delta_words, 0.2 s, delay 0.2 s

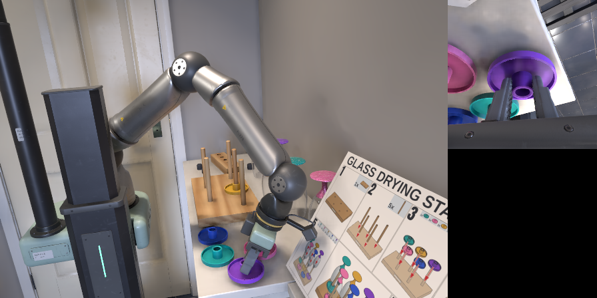R 18 460 627, -41 91 10, -24 0 -97, 23. Base. Camera 489, -2 28 96, 100 8 0

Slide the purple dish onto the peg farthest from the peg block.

R right 2 up 58 away 43 close 23
